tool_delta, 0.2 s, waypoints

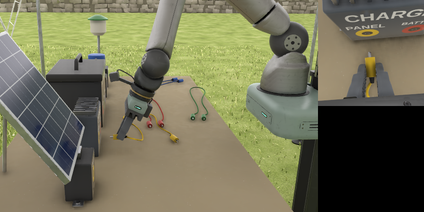R -100 397 966, -42 91 -4, -10 0 100, 15. Base. Camera 1230, 1 31 95, 100 -2 0

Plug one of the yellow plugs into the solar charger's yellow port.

R521499510501500499485
